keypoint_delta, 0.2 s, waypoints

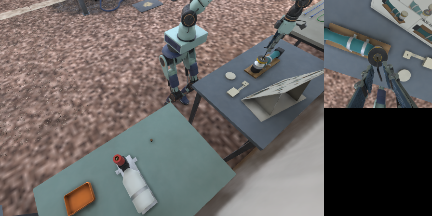R 713 646 859, -1 100 0, -32 0 -95, 26. Base. Camera 1690, -2 86 52, 100 2 0

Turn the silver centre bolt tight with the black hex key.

R499480500498500500500500499 B500500500
